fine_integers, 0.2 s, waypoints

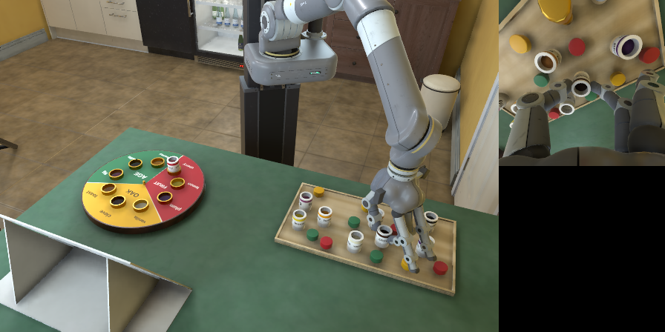R 747 96 63, 0 0 -100, 93 37 0, 27, tips 0 -27 176, 30 108 170, 0 23 177, -30 111 168. Base. Camera 1351 -338 769, -78 14 -60, 18 98 -1
74736,9629,6289,17643,25955,37,2723,0,-2750,17550,3034,10788,17027,0,2303,17745,-3034,11067,16840,0,0,0

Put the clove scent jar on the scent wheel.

74267,8478,9408,17654,25949,34,1253,0,-1086,16997,3034,10818,16971,0,88,16863,-3034,10515,17125,-16,0,1
